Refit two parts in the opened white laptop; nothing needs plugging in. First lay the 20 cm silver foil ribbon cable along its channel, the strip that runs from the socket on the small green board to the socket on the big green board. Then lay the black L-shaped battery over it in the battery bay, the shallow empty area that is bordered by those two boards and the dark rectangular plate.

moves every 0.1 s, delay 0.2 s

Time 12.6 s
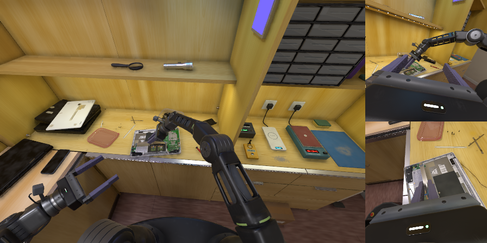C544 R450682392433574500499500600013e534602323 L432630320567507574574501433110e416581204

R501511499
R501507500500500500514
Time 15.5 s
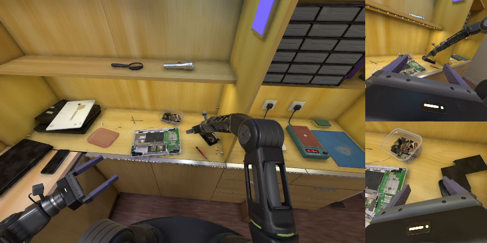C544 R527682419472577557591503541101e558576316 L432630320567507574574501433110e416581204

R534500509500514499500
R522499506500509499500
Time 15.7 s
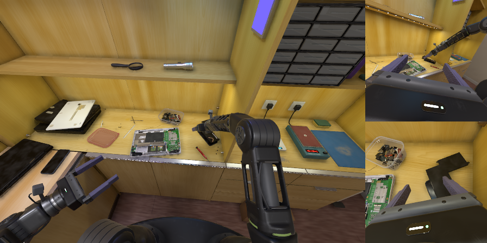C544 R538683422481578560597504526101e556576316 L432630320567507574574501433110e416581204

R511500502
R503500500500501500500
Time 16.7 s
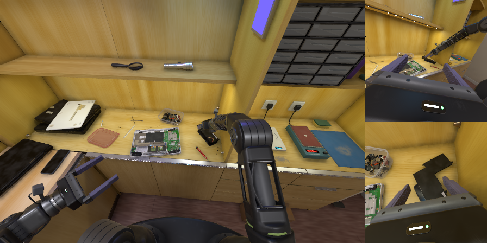C544 R546683425489578561599503514101e552578316 L432630320567507574574501433110e416581204

R502505499
R503510499
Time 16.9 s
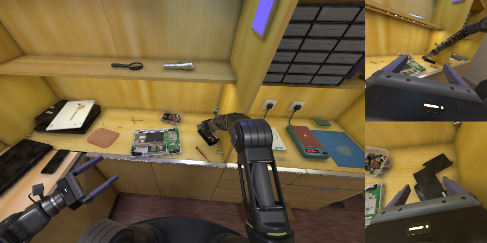C544 R546683425489578561599503514101e552578316 L432630320567507574574501433110e416581204

R503512499
R502512499
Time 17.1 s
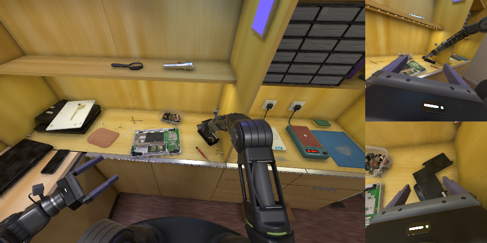C544 R547685425489578561599503514101e553578317 L432630321567507574574501433110e416581204

R502512499
R501510499
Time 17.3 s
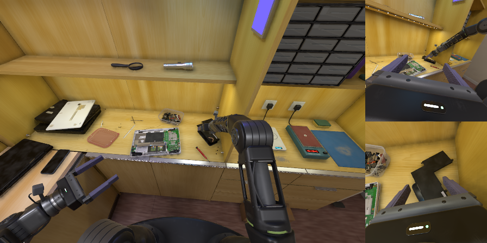C544 R547687425489578561599503514101e554580318 L432630320567507574574501433110e416581204

R501507499
R500504499
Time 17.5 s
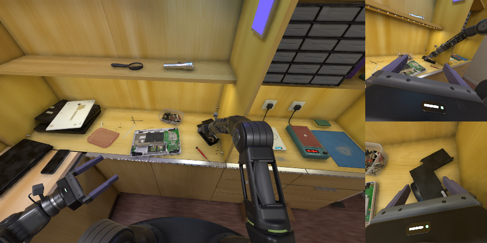C544 R547690425489578561599503514101e556581318 L432630320567507574574501433110e416581204

R501502499
hold
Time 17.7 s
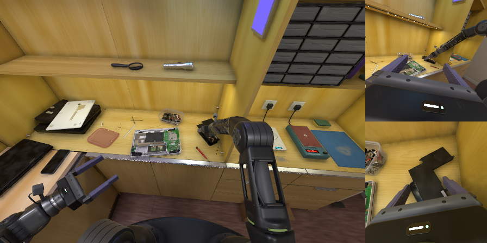C544 R547692425489578561599503514101e556582319 L432630320567507574574501433110e416581204

hold
R500499499500500500460
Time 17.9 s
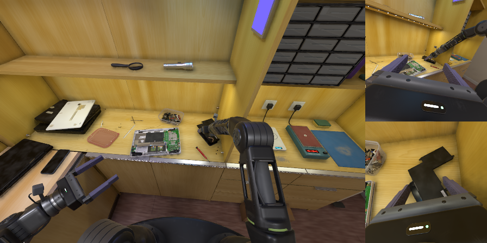C544 R547692425489578561599503514101e557583319 L432630320567507574574501433110e416581204

R500499499500500500460
R500500499500500500460
R501500499
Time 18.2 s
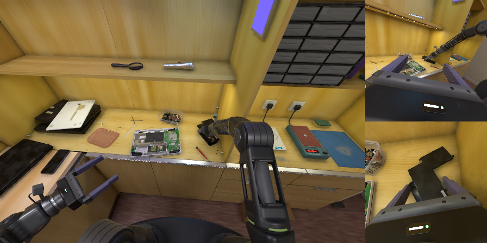C544 R547692425489578561599503514101e557583319 L432630320567507574574501433110e416581204

R501499499500500500462
hold
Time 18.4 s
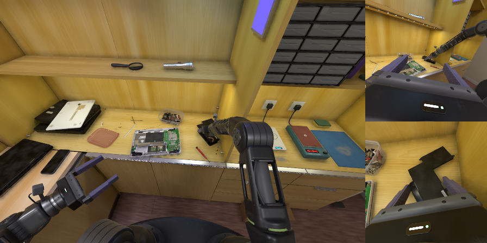C544 R547692425489578561599503514098e557583319 L432630320567507574574501433110e416581204

hold
hold
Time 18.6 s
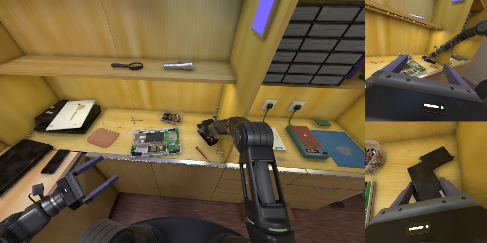C544 R547692424489578561599503514080e557583319 L432630320567507574574501433110e416581204

hold
hold
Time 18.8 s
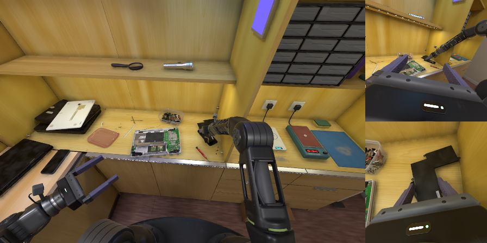C544 R547692425488578561599503515072e557583319 L432630320567507574574501433110e416581204

R503492500
R501483499
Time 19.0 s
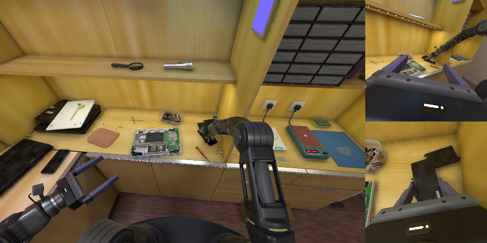C544 R547692424488578561599503515072e557583319 L432630320567507574574501433110e416581204

R494475499
R485472497501499499500
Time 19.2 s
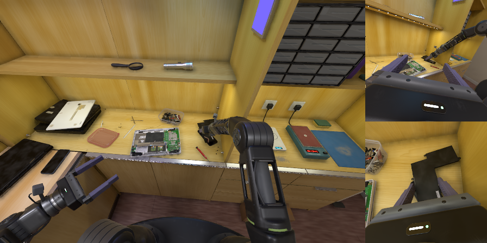C544 R547691424488579561599503515072e556582319 L432630320567507574574501433110e416581204

R470471494501495500500
R459473492501491500500
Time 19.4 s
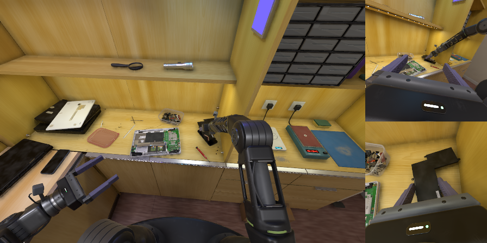C544 R546686424488578561599503515072e553579317 L432630320567507574574501433110e416581204

R456481490501487500500
R458489488500484500500
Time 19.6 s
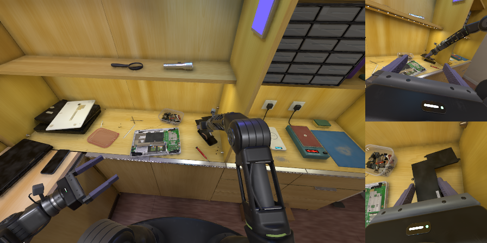C544 R542682424488578561599503516072e549575314 L432630320567507574574501433110e416581204

R463494488500482500500
R466497488501482500500
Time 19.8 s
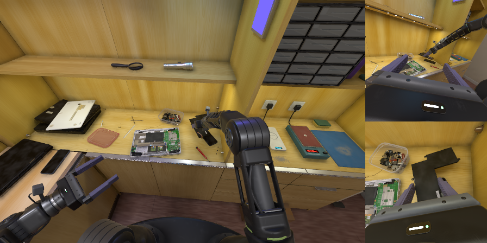C544 R530676421481578560596503527072e547572312 L432630320567507574574501433110e416581204

R468498488501482501500
R467498487501482501500
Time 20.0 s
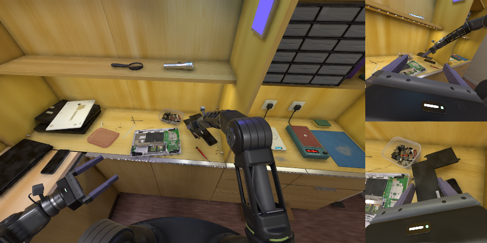C544 R521675419473578556592502540072e548572312 L432630320567507574574501433110e416581204

R468498487501482501500
R468499487501482500500
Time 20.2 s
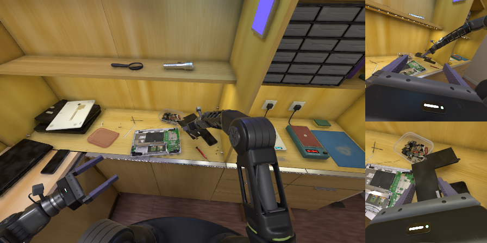C544 R515675417468578554587502549072e550572313 L432630320567507574574501433110e416581204

R469499487501482500500
R468498486501482501500
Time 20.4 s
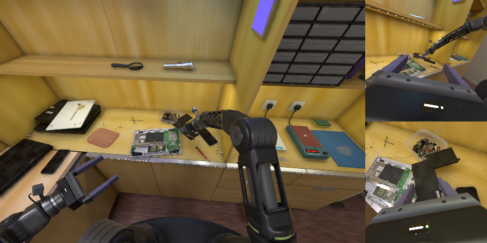C544 R508675414460577549579502561072e551573313 L432630320567507574574501433110e416581204

R468498486501482501500e500510507
R469498487501483500500e497511507
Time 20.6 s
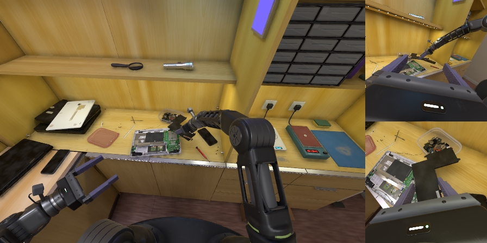C544 R499675411452577542568502574072e551575314 L432630320567507574574501433110e416581204

R470499487500483500500e493512507
R469499486500482501500
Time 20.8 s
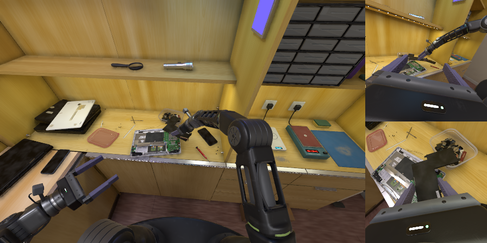C544 R492674408447577535557502582072e551577316 L432630320567507574574501433110e416581204

R468499486501482501500
R469499486501483500500
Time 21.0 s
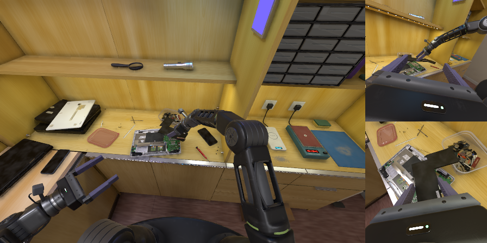C544 R485675405443577528545502589072e549580317 L432630320567507574574501433110e416581204

R468500486501483501500
R468503485501483501500
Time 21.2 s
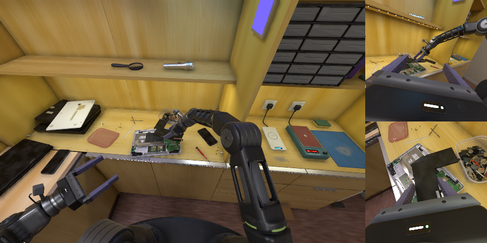C544 R478675402439577519532502595072e547583319 L432630320567507574574501433110e416581204

R467508485501484501500
R466512486501485501500
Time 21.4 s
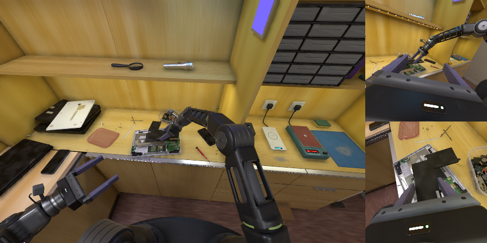C544 R471675399437577511519501598072e543587320 L432630320567507574574501433110e416581204

R469517487501488501500
R473519489501491501500
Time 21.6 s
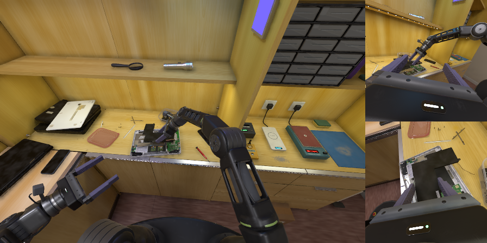C544 R463677396436577504507501600072e539593322 L432630320567507574574501433110e416581204

R479516492501494501500
R486511495501497500500
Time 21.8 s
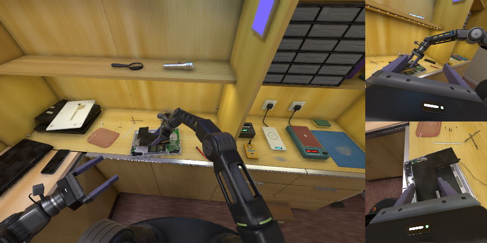C544 R456681393436577497497501600072e535601322 L432630320567507574574501433110e416581204

R494505497
R499501499500500501500
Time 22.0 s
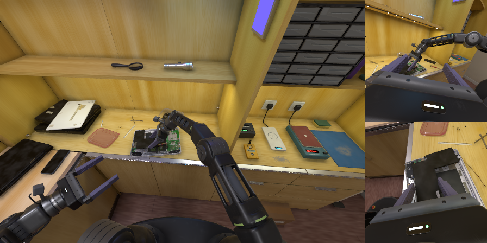C544 R451685391436577494491500600072e531607322 L432630320567507574574501433110e416581204

hold
hold
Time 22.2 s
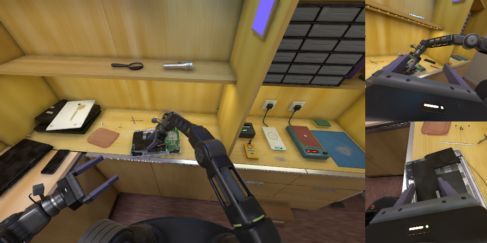C544 R449687390436577494491500600072e529609322 L432630320567507574574501433110e416581204

hold
hold
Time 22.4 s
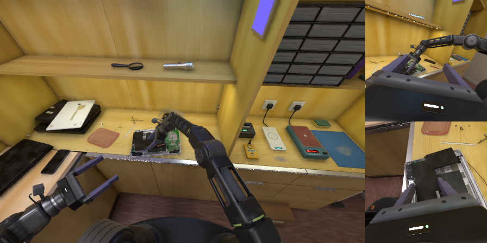C544 R449687390436576494491500600072e530610322 L432630320567507574574501433110e416581204

hold
R501497500
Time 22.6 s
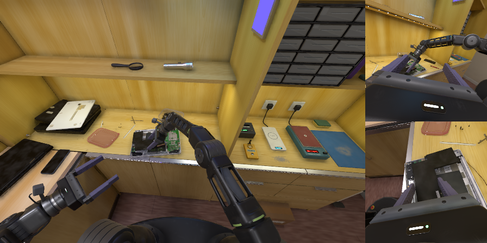C544 R449687390436576494491500600072e530610322 L432630320567507574574501433110e416581204

hold
hold
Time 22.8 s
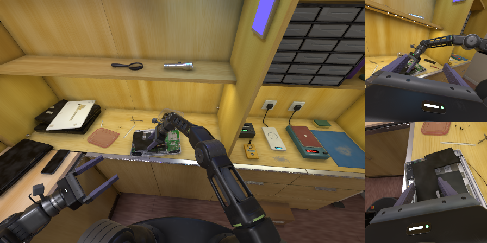C544 R449687391436576494491500600072e530610322 L432630320567507574574501433110e416581204

R501499499
hold
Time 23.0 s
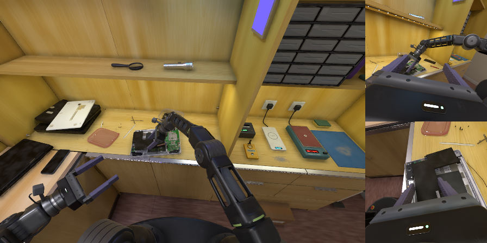C544 R449687391436576494491500600072e530610322 L432630320567507574574501433110e416581204

hold
hold
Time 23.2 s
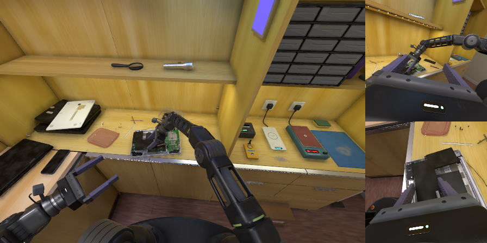C544 R449687391436576494491500600072e530610322 L432630320567507574574501433110e416581204

hold
hold
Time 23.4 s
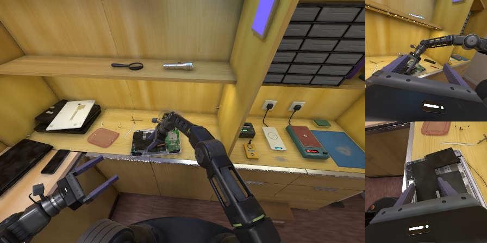C544 R449687391436576494491500600072e530610322 L432630320567507574574501433110e416581204

R501503499499502501500
R502508498498504502500
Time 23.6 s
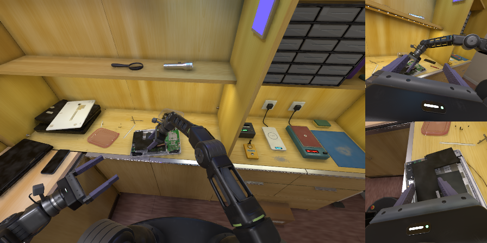C544 R449687391436576494491500600072e530610322 L432630320567507574574501433110e416581204

R502509498499503502500
R501507499
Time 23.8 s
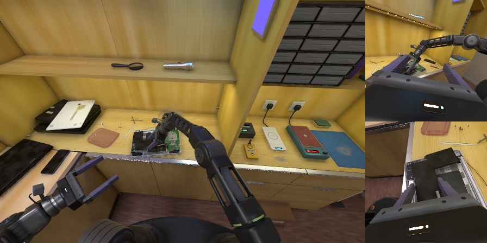C544 R449687391435576494492501600072e530610323 L432630320567507574574501433110e416581204

R500505499
R501503500
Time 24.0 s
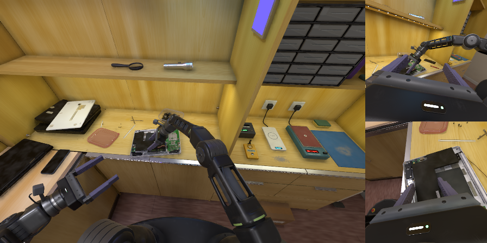C544 R450690390434575495494502600072e531610323 L432630320567507574574501433110e416581204

R501501500
hold
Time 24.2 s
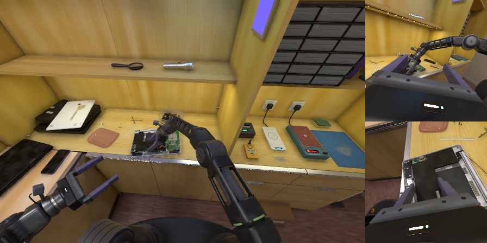C544 R449691390434575495494502600072e531611323 L432630320567507574574501433110e416581204

hold
hold
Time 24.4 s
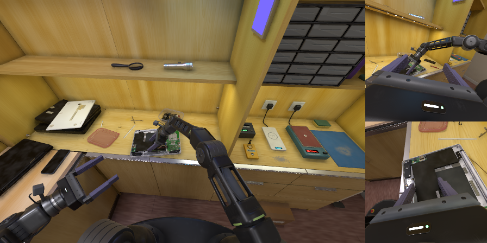C544 R449692390434575495495502600072e531611323 L432630321567507574574501433110e416581204

hold
hold
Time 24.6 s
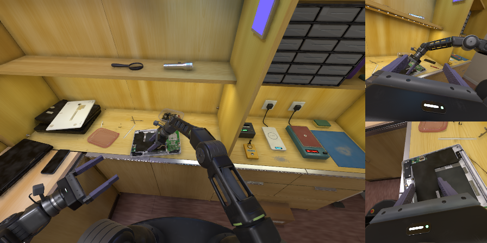C544 R449692390434575495495502600072e531611323 L432630320567507574574501433110e416581204

hold
R501499499500500500514
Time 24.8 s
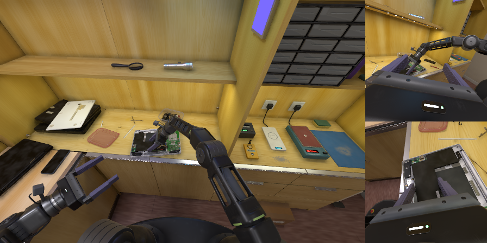C544 R449692390434575495495502600072e531611323 L432630321567507574574501433110e416581204

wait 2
R501499499
hold
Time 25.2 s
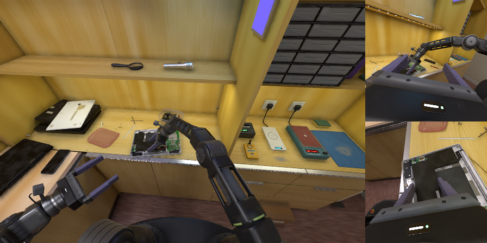C544 R450692390434575495495502600072e531611323 L432630320567507574574501433110e416581204

hold
R501497499
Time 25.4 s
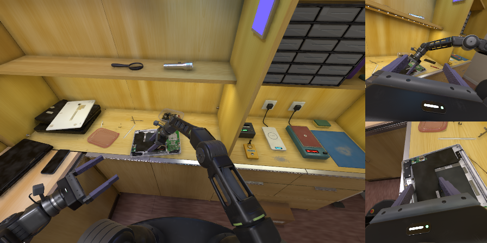C544 R450692390434575495495502600084e531611323 L432630320567507574574501433110e416581204

R500490499
R501482499
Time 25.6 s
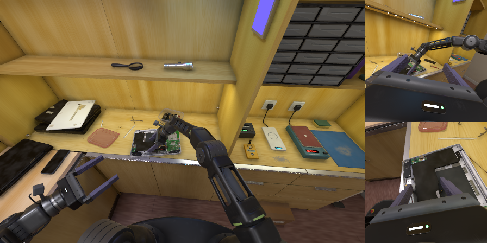C544 R450692390434575495495502600086e531611323 L432630320567507574574501433110e416581204

R505475497500502499500
R511473496500505499500
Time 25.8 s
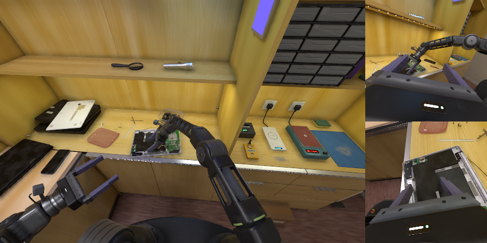C544 R449689390434575495495502600086e531610323 L432630320567507574574501433110e416581204

R522477492500510499500
R532484489499514498500
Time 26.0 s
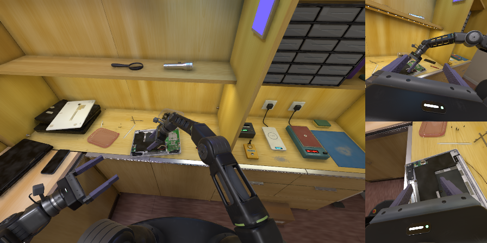C544 R451684390434575497497502600086e532604322 L432630320567507574574501433110e416581204

R536487487499516498500
R537489486499517498500
